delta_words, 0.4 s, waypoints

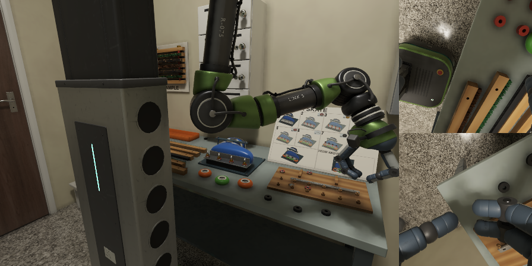R 400 264 490, -1 100 0, -53 -1 85, 14, tips 0 -16 130, 12 15 131, -12 15 131. L -424 261 1061, 0 100 0, 36 0 93, 126, tips 0 75 145, 12 -74 147, -12 -74 147. Base. Camera 426, -1 26 97, 100 3 0

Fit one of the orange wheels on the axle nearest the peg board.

R up 1 near 1 close 1t500500500i500499500m500500500 L right 55 up 5 away 24 cw 10 close 18t500488500i500513500m500513500 B500500499
